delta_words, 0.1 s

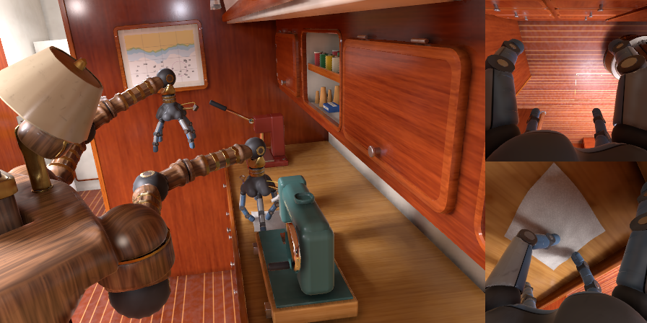R 10 715 1337, 0 100 0, -100 0 -5, 40, tips 0 -30 179, 146 0 158, 0 29 179, -143 0 160. L -340 470 1640, 0 100 0, 76 0 -65, 195, tips 0 110 179, 110 0 179, 0 -110 179, -110 0 179. Camera 1618, -3 34 94, 100 8 0

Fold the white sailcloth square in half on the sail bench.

R down 3 open 1t500500500i500500500m500501500r496500496 L right 0 tipaway 0
